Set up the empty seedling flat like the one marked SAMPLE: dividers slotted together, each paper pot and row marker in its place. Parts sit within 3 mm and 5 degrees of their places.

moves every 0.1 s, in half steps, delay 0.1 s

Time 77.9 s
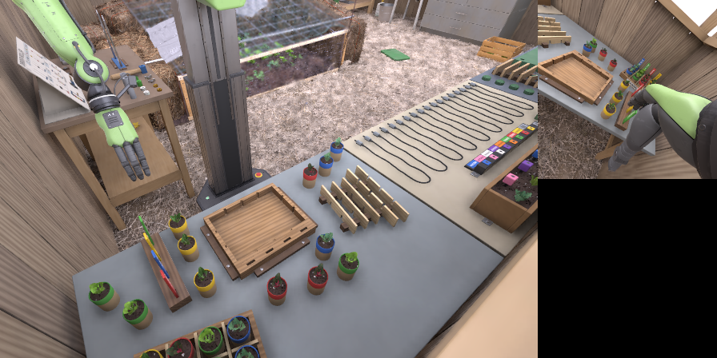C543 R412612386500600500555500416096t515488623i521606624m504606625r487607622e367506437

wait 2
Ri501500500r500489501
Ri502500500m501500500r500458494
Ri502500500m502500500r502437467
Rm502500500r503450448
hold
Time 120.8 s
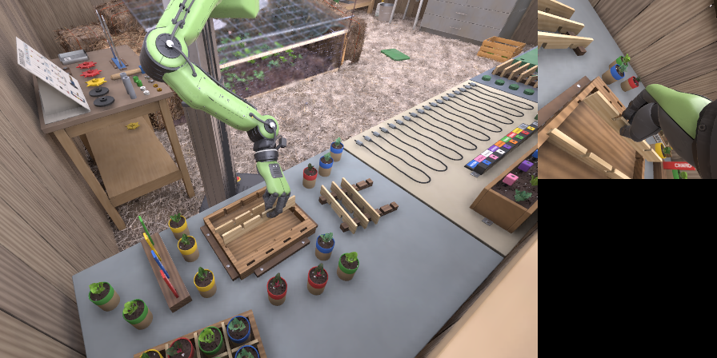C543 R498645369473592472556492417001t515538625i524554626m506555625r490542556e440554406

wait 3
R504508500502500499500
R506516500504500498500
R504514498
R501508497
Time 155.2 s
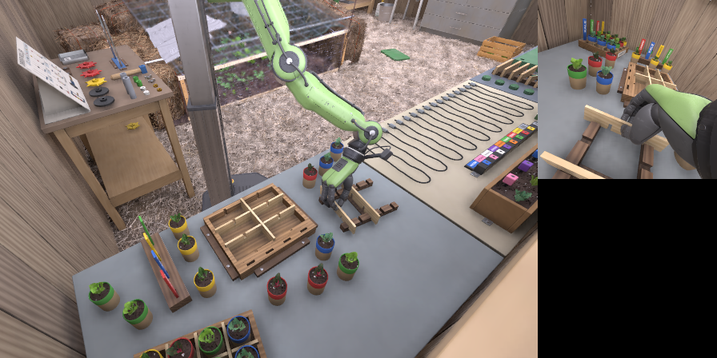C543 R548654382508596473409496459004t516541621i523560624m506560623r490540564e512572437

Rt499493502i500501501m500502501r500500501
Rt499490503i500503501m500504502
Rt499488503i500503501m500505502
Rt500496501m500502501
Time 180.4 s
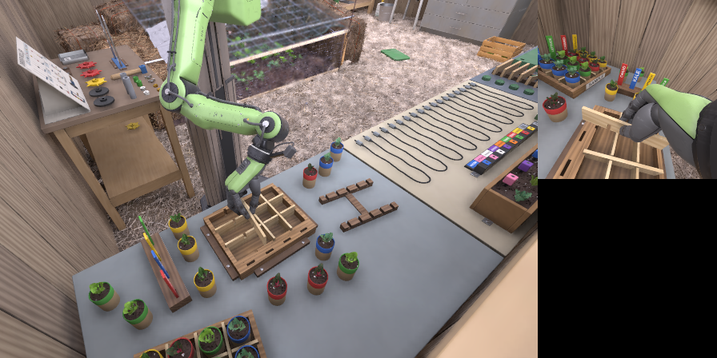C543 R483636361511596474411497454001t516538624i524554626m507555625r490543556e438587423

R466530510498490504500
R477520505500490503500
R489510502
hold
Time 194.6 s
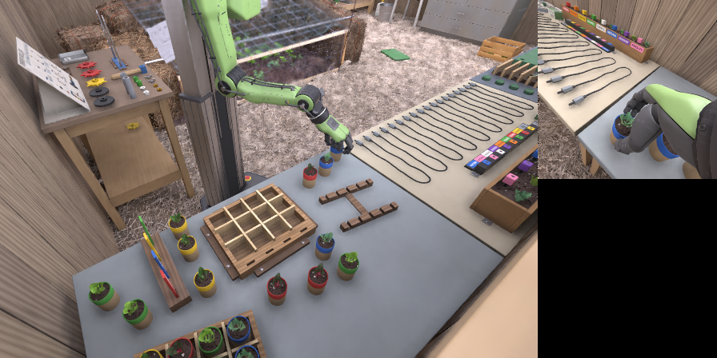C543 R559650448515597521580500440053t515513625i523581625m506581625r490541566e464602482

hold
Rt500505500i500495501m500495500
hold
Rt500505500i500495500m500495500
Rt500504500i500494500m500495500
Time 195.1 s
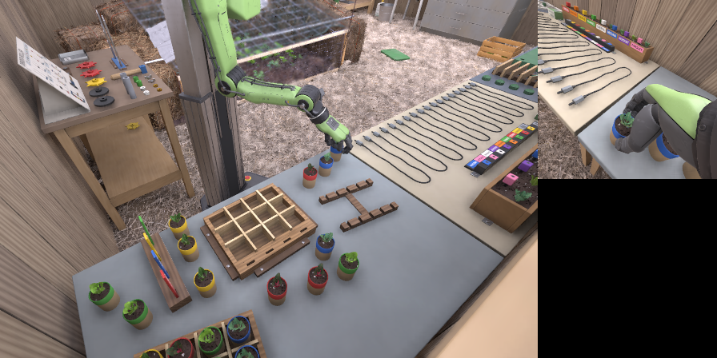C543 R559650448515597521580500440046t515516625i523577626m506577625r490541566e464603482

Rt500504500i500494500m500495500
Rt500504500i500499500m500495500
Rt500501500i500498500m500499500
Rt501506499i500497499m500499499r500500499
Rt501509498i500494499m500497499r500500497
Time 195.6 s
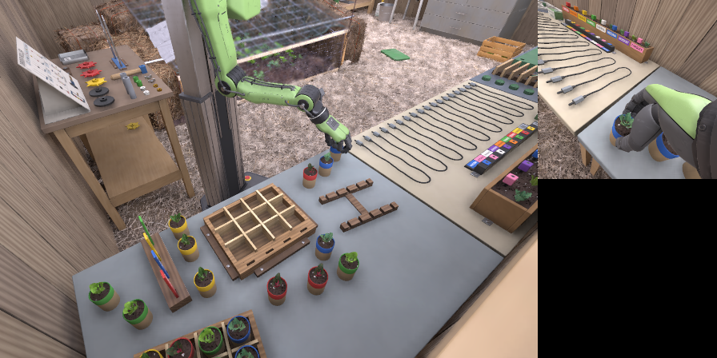C543 R559650448515597521580500440041t515517625i524574626m506573626r490541566e464603482

hold
R500496500t500509499m500496499r500500497
R500492500r500500497
R501484501r500500497
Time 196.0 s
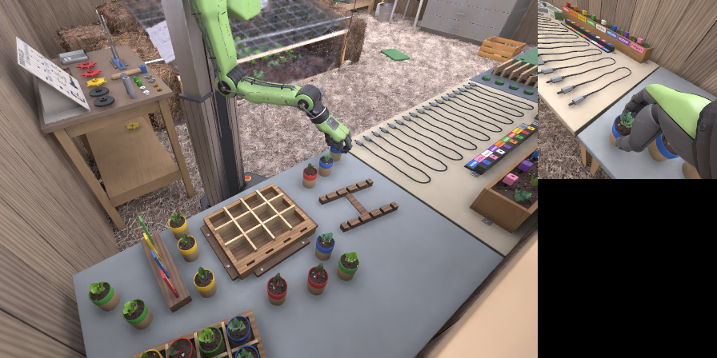C543 R559650448515597521580500440040t515519624i524573626m506573625r490541563e464603482

R500476503r500500497
R500466503
R500454503500498500500t501509499r500501497
R499442487500502497500
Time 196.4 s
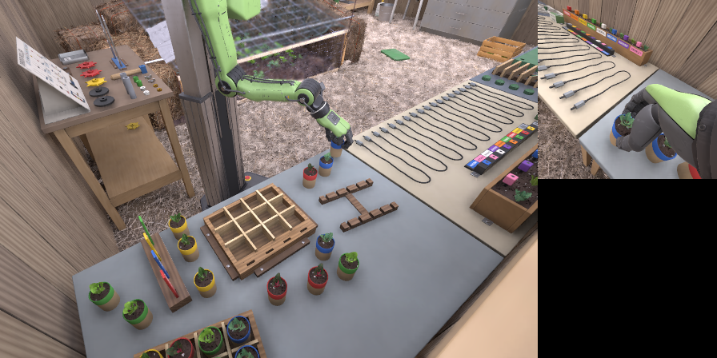C543 R559644449515597521581500441039t515519625i524573626m506573625r490541559e464602483

R498432456500514497500
R488428424501524499500r500501499
R474426401499532499500
R455442389499538499500
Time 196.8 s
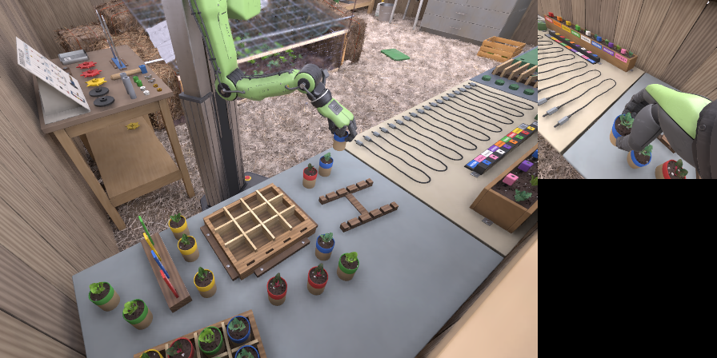C543 R557629437519596519573499431039t515519625i524573626m506573625r490542557e465603476

R438468383499544501500
R430490382500548503500
R424506382503552503500
R421516385501552501500
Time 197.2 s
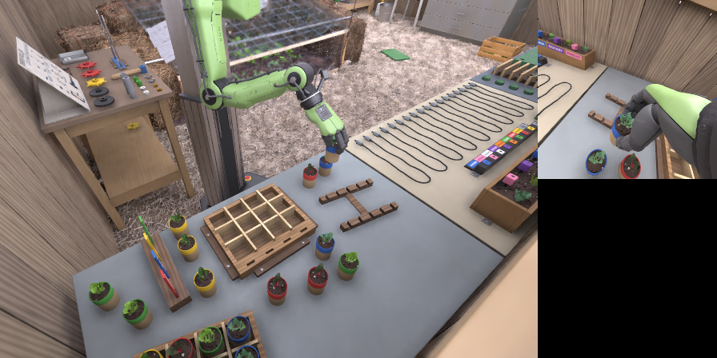C543 R544623412524596512545499411039t515519625i524573626m506573625r490543557e456601455

R420520386500550503500
R418522390500550503500
R419524397500550500500
R426524411499546499500t502509499i499494499
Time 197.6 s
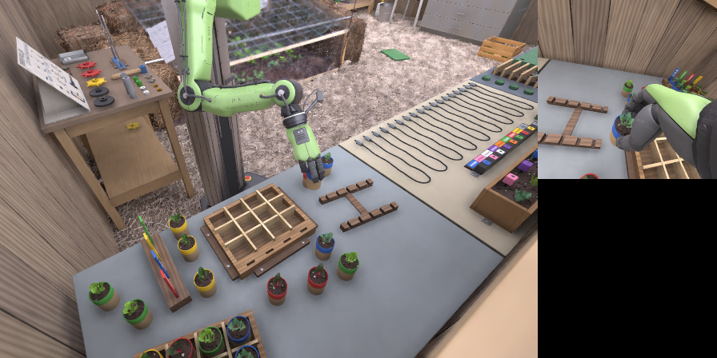C543 R527628388525597503509501400039t515519625i524573626m506573625r490543557e445594439

R438520427499538499500
R454516447499528501500
R469512466499518501500
R481506479500510500500
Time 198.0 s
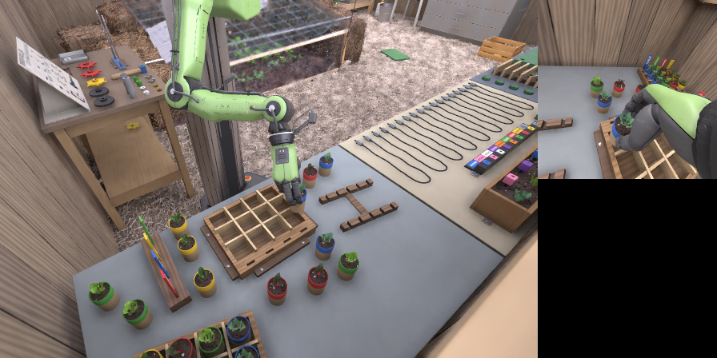C543 R515633373526597496483501401039t516519625i524573626m506573625r490543557e439589431

hold
R497498500500502500500
hold
hold
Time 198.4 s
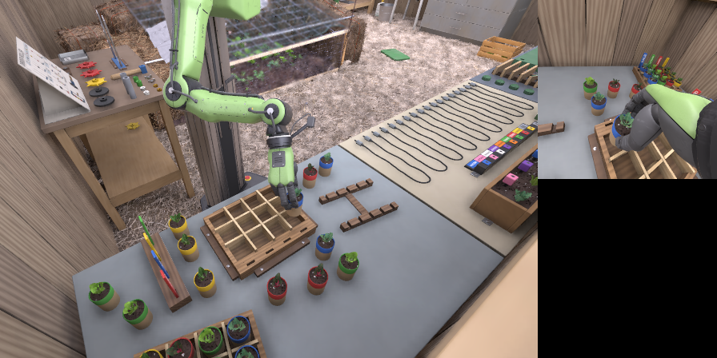C543 R514633372526596495480500402039t516519625i524573626m506573625r490543557e438588430

R500500500
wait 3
R500508500500496503500
R499520499500494503500
R499532499501490501500
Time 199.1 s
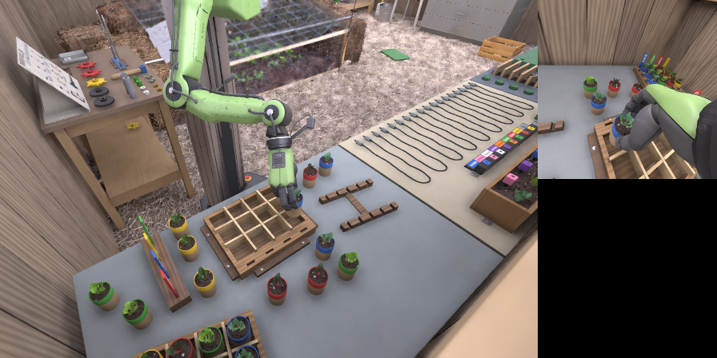C543 R513635371525597496481500402039t516519625i524573626m506573625r490543557e438588430

R500540500500488500500
R500540500500488500500
R500534500500490500500
R500528500500492500500
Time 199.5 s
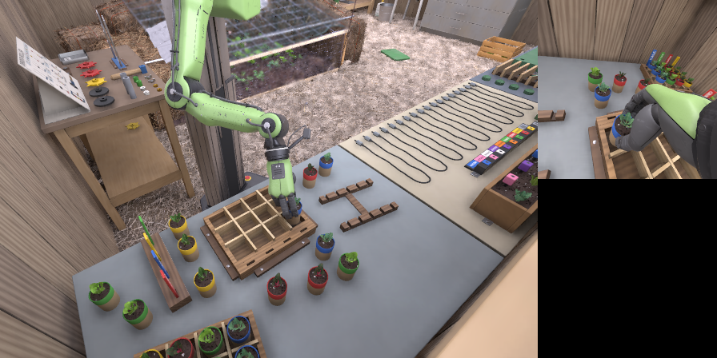C543 R513643371525597498490500401039t516519625i524573626m506573625r490543557e438589432

R500522500500494500500
R500516500500494500500
R500512500t500509498
hold
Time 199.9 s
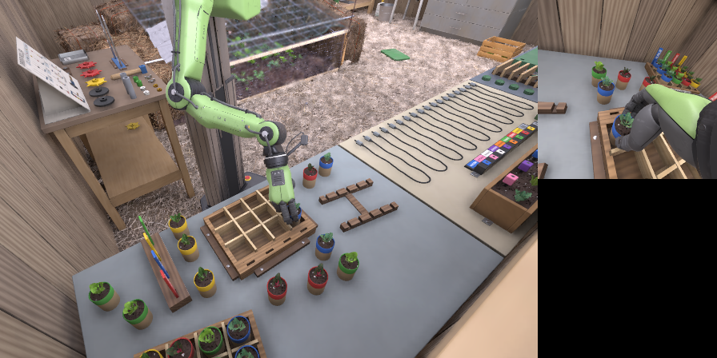C543 R513648371525597499494500400039t516519625i524573626m506573625r490543557e438590433

R501500501
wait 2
R500498500t500507499i499496499m500497499
Rt500502500i500499500m500499500
R500498500t500499500i500501500m500501500
R500498500t500498500i500502500m500502500
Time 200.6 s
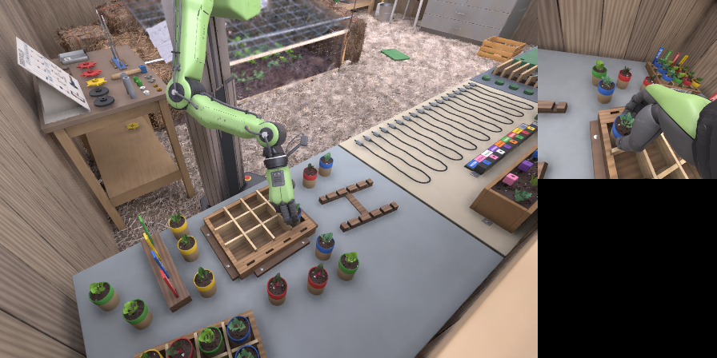C543 R513648371525597499494501400040t515518624i524573625m506573625r490543557e439590434

R500492500500502500500t500497500i500503500m500504500
R499486501500504500500t500496500i500504500m500505500
R499478501500506500500t500489500i500512500m500512500r500499504
R500470500500508500500i500512500m500511500r500499505
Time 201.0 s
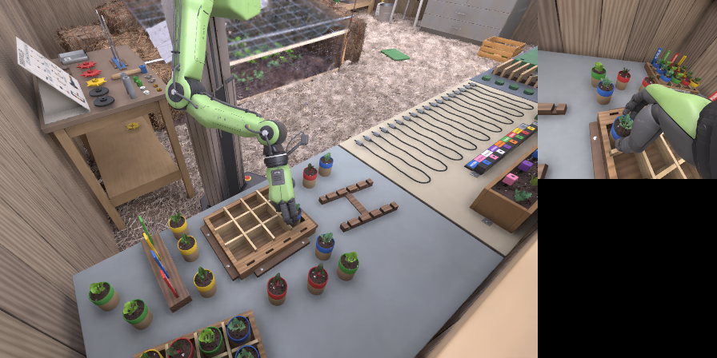C543 R513646371525597499493500400047t515515624i524577626m507577625r490543557e438590433

R499456499500514500500r500499505
R501446501500514500500r500499505
R523454525495484507500r500499504
R547470557494450514500
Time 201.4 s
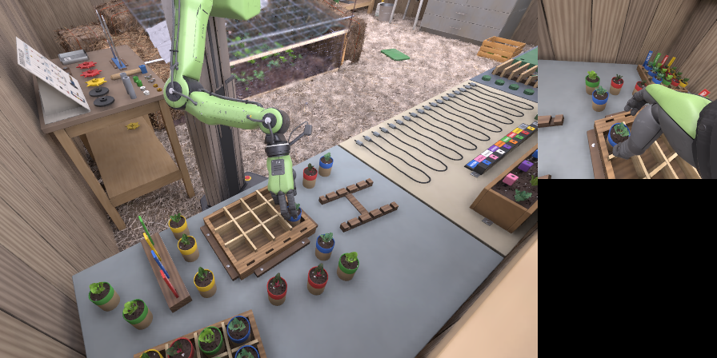C543 R513637371525597496484500401068t515505624i524588626m507588625r490541563e438589431

R563486589494434517500
R570496609497434514500
R573504621500436511500
R573508623500438508500
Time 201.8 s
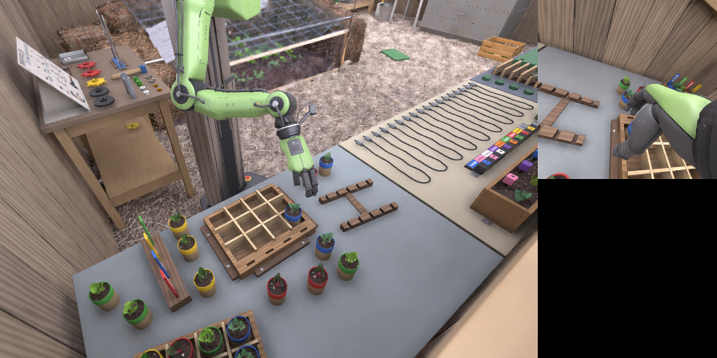C543 R525633388515599501527497404068t515505624i524588626m507588625r490540566e441594439

R570512623500442506500
R567514620500448503500
R555516604500456503500
R542516584501466501500
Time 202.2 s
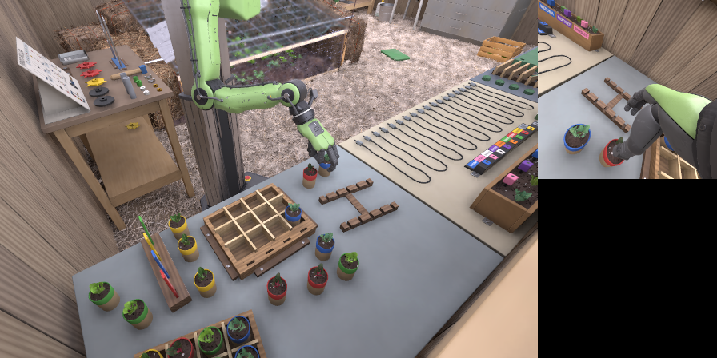C543 R539635414508600505565499424068t515505624i524588626m507588625r490540566e451601457

R529516558501478501500
R518514538501486501500
R509508519500492500500
hold
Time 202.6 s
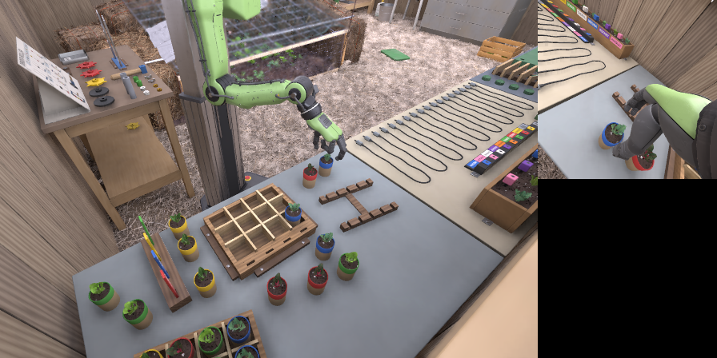C543 R546639428506600507578500438068t515505624i524588626m507588625r490540566e457603467

hold
hold
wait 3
R499510501t500506500i500496500m500495500
R500524503501500501500
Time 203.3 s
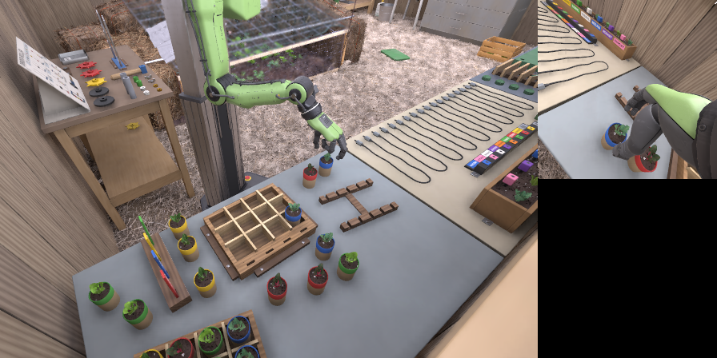C543 R546639428506600507579499439068t515505624i524588626m507588625r490540566e457603468

R500538503i500496500m500495500
R500542500500498500500t500501500i499500500m500499500
R500538500t500507500i499497500m500497500
R500528500t500501500i500497500m500499500
